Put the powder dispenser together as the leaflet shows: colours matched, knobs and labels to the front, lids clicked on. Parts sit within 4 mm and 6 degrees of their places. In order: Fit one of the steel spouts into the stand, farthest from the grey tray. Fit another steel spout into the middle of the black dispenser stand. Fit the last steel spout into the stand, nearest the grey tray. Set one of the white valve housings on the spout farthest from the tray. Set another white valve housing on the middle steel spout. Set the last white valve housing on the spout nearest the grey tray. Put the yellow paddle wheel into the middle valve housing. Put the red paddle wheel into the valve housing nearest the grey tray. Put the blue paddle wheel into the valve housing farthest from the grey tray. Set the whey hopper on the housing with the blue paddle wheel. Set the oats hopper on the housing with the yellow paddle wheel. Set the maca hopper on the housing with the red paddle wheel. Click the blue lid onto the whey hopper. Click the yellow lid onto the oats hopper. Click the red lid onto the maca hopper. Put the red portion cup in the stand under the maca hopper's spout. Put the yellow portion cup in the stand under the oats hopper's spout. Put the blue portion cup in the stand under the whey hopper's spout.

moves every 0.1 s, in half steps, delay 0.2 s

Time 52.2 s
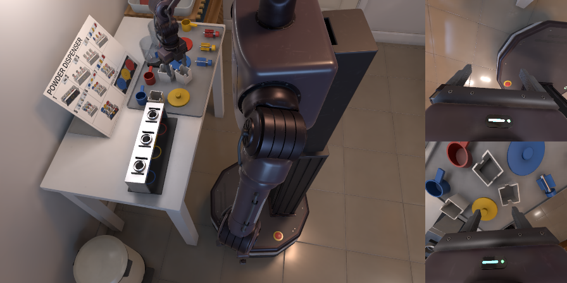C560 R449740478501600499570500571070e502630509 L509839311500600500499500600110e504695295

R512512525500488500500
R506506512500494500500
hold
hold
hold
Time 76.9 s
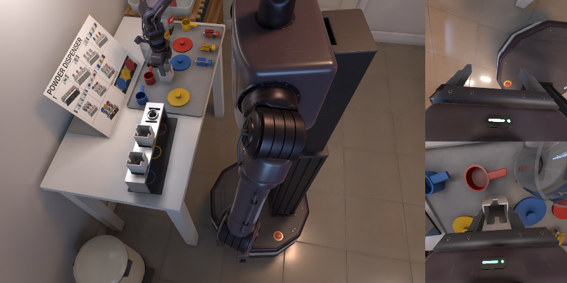C560 R432751487500600500520500598051e487633504 L509839311500600500499500600110e504695295

R498442440
R498438428500498500500e486480495
R497436420500498500500
R497438416500496500500
R497444413
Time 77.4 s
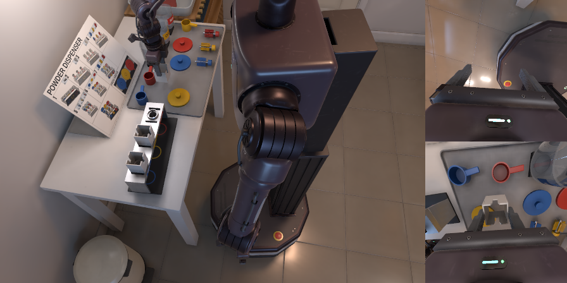C560 R431735470499600500518500598051e486628504 L509839311500600500499500600110e504695296

R496448410501498498500
R496454407501498498500
R497460406500496500500e443482459
R497464401
R497472401500498500500
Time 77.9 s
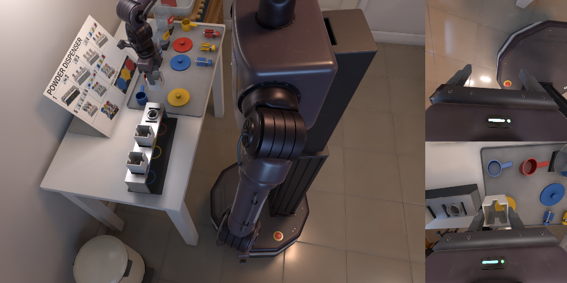C560 R429721445500600501515500599051e474624496 L509839311500600500499500600110e504695296

R498482404498498499500
R497490416498498499500
R497498430499498502500
R500506451
R500510476
